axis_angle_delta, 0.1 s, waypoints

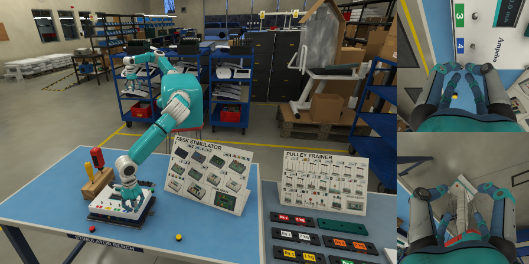R 360 -359 322, -1 0 -100, -100 -1 1, 72, tips 0 -43 123, 43 0 123, 0 43 123, -43 0 123. L 269 719 96, 1 0 -100, 41 -91 0, 16, tips 0 15 123, 15 0 124, 0 -15 123, -15 0 123. Base. Camera 82 1438 800, -12 -88 -45, -99 15 -2

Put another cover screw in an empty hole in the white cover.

right position: 0.0 -0.1 0.0; rotation: 1.00 -0.05 -0.02 0.4; gripper: 7.2; thumb: 0.0 0.0 -0.1; index: 0.0 0.0 -0.1; middle: 0.0 0.2 0.0; ring: 0.0 0.0 0.0
left position: -0.6 -5.6 3.3; rotation: -0.04 -0.04 -1.00 0.1; gripper: 1.6; thumb: 0.0 -0.1 0.0; index: -0.1 0.0 0.0; middle: 0.0 0.1 0.0; ring: -0.1 0.0 0.0
base: 0.1 0.0 0.1
